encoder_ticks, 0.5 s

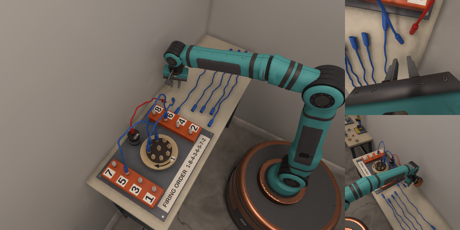R joints 18 11 95 -5 73 73, 724 -236 89, 0 -9 -100, 100 0 0, 24. Camera 625 523 1014, 8 -53 -84, -98 -17 2
2254,2169,3125,1991,2880,2882,24

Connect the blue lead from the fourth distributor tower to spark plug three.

2219,2166,3186,1964,2798,2763,24
